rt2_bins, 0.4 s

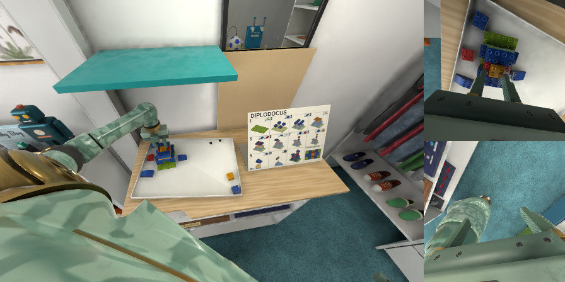R 247 -329 -4, 0 0 -100, 0 -100 0, 110. L 381 503 104, 1 0 -100, 68 -73 1, 34. Base. Head 31 47. Camera 112 41 647, 58 35 -73, 51 -86 0

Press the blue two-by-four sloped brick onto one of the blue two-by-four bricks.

0 128 128 128 128 128 128 0 68 126 122 128 128 102 175 128 128 128 128 128
